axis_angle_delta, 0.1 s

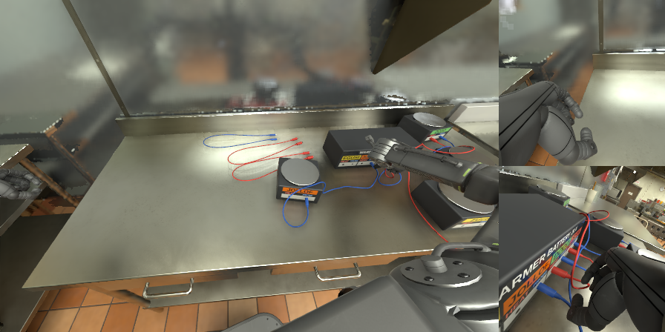R 414 -688 61, 29 -22 -93, -26 -95 14, 8, tips 15 25 91, 15 55 91, 5 36 62, -8 33 56, -18 32 50. L 561 361 209, 20 -50 -84, -94 -34 -2, 8, tips 15 -25 90, 15 -54 91, 5 -36 62, -8 -34 55, -18 -33 50. Base. Head -20 45. Camera 129 -28 561, 66 -24 -71, -34 -94 0

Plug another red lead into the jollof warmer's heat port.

right position: -0.1 0.1 0.2; rotation: 0.59 0.66 0.46 0.2; gripper: 0.8; thumb: 0.0 0.0 0.0; index: 0.0 0.0 0.0; middle: 0.0 0.0 0.0; ring: 0.0 0.0 -0.1; little: 0.0 0.0 0.0
left position: 0.0 0.0 0.0; gripper: 0.8; thumb: 0.0 0.0 0.0; index: 0.0 0.0 0.0; middle: -0.1 0.0 0.0; little: 0.0 0.0 0.0
base: 0.0 0.0 0.0
head: 0.2 0.0
